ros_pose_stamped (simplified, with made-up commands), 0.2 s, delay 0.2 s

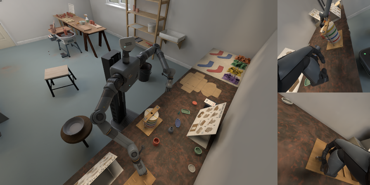R 534 -555 771, 1 0 -100, 88 -48 1, 0, tips 17 37 108, 24 52 109, 6 44 68, -13 42 60. L 432 219 939, 1 0 -100, -34 94 0, 7, tips 18 -30 108, 25 -63 109, 6 -44 75, -13 -40 66. Base. Camera 567 -756 1859, -31 62 -72, 88 48 4
right_pose: {position: {x: 0.5345, y: -0.5555, z: 0.7707}, orientation: {x: 0.861, y: 0.509, z: 0.007, w: 0.003}}
right_gripper: {position: 0.0000}
right_thumb: {thumb_x: 0.0169, thumb_y: 0.0368, thumb_z: 0.1076}
right_index: {index_x: 0.0244, index_y: 0.0523, index_z: 0.1090}
right_middle: {middle_x: 0.0056, middle_y: 0.0439, middle_z: 0.0681}
right_ring: {ring_x: -0.0134, ring_y: 0.0415, ring_z: 0.0604}
left_pose: {position: {x: 0.4315, y: 0.2194, z: 0.9390}, orientation: {x: -0.171, y: 0.985, z: -0.002, w: 0.004}}
left_gripper: {position: 0.0066}
left_thumb: {thumb_x: 0.0175, thumb_y: -0.0300, thumb_z: 0.1077}
left_index: {index_x: 0.0254, index_y: -0.0626, index_z: 0.1088}
left_middle: {middle_x: 0.0056, middle_y: -0.0436, middle_z: 0.0748}
left_ring: {ring_x: -0.0131, ring_y: -0.0402, ring_z: 0.0662}
base: {forward: 0.0000, left: 0.0000, turn_left: 0.000}

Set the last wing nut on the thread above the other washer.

right_pose: {position: {x: 0.5366, y: -0.5398, z: 0.8264}, orientation: {x: 0.835, y: 0.549, z: 0.009, w: 0.000}}
right_thumb: {thumb_x: 0.0173, thumb_y: 0.0390, thumb_z: 0.1067}
right_index: {index_x: 0.0244, index_y: 0.0494, index_z: 0.1069}
right_middle: {middle_x: 0.0056, middle_y: 0.0439, middle_z: 0.0680}
right_ring: {ring_x: -0.0132, ring_y: 0.0408, ring_z: 0.0601}
left_pose: {position: {x: 0.4312, y: 0.2196, z: 0.9391}, orientation: {x: -0.171, y: 0.985, z: -0.002, w: 0.004}}
left_gripper: {position: 0.0069}
left_thumb: {thumb_x: 0.0170, thumb_y: -0.0292, thumb_z: 0.1072}
left_index: {index_x: 0.0256, index_y: -0.0627, index_z: 0.1088}
left_middle: {middle_x: 0.0056, middle_y: -0.0436, middle_z: 0.0749}
left_ring: {ring_x: -0.0132, ring_y: -0.0402, ring_z: 0.0663}
